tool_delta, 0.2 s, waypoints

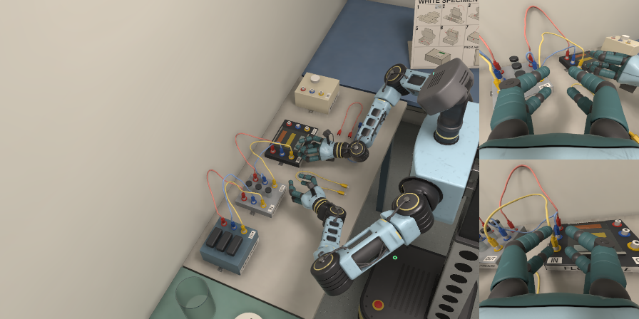R 31 1538 1287, -93 18 33, 36 15 92, 18, tips 19 -17 131, 19 17 131, -19 17 131, -19 -17 131. L 6 1508 1099, -49 20 85, 86 -8 51, 26, tips 19 21 131, 19 -21 131, -19 -21 131, -19 21 131. Base. Camera 1615, -10 77 63, 99 13 0

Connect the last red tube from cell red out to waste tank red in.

R502514494497483517499t500500500i500501500m500500501r500500500 L501502494475485498500t500500500i500500500m500500500r500500500 B500500500
